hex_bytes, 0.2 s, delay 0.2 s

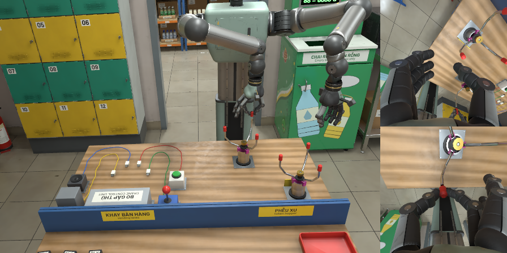R 252 764 1399, -5 100 0, -100 -5 -7, 7, tips 0 -14 144, 23 78 145, 0 11 146, -23 78 144. L 512 697 1167, -1 100 1, -85 0 -53, 37, tips 0 28 145, 23 -26 147, 0 -26 146, -23 -26 146. Base. Camera 996, -3 51 86, 100 5 0

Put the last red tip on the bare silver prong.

7FC7F383E7D683D801FFF800800800800800800800800800800800800800800800800800800B65800800800800800800800800800800800800800800800
